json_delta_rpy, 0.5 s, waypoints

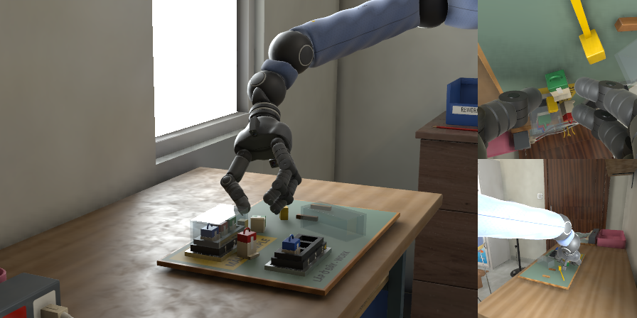R 799 79 57, -16 74 -65, -96 2 27, 32, tips 0 -27 177, 15 27 178, -15 27 178. Camera 448 1284 406, 30 -93 -21, -95 -31 0

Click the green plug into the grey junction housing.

{"arm": {"position": {"x": -2.7, "y": 13.7, "z": -12.1}, "rotation": {"roll": 0.7, "pitch": -0.1, "yaw": -0.5}, "grip": 0.20, "thumb": {"thumb_x": 0.0, "thumb_y": 0.4, "thumb_z": 0.0}, "index": {"index_x": 0.0, "index_y": -0.1, "index_z": 0.1}, "middle": {"middle_x": 0.0, "middle_y": -0.1, "middle_z": 0.3}}}
